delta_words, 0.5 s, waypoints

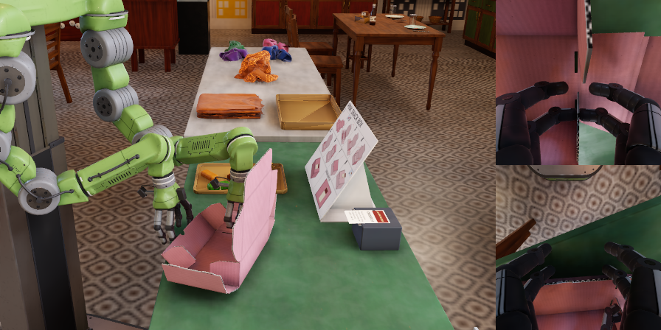R -193 759 1322, 17 98 1, 33 -7 94, 72, tips 19 -44 146, 18 44 146, -18 43 147, -18 -44 147. L -13 763 1365, 1 100 0, 34 0 94, 24, tips 18 20 131, 18 -20 131, -18 -8 126, -18 8 126. Base. Camera 797, 0 39 92, 100 -1 0

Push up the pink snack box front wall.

R right 32 up 18 near 11 tipnear 1 tipright 4 open 1t500500500i500500500m500501500r500500500 L left 1 down 2 tipaway 0t500500500i500500500m500511493r500489493 B500500500
